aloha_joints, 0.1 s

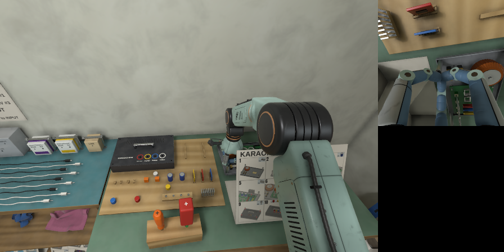R joints -2 50 75 -1 54 38, 580 16 79, -9 -1 -100, 81 -59 -6, 0, tips 0 -8 132, 8 4 132, -5 5 132. Torso joints 301. Base. Camera 55 209 762, 75 -1 -66, -2 -100 0
[-0.030, 0.873, 1.306, -0.013, 0.944, 0.666, 0.00, 0.000, -0.008, 0.132, 0.008, 0.004, 0.132, -0.005, 0.005, 0.132, 0.301, 0.000, 0.000, 0.000]

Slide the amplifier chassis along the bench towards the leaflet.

[-0.032, 0.906, 1.264, -0.014, 0.930, 0.914, 0.00, 0.000, -0.006, 0.131, 0.005, 0.003, 0.130, -0.003, 0.003, 0.131, 0.301, 0.000, 0.000, 0.000]
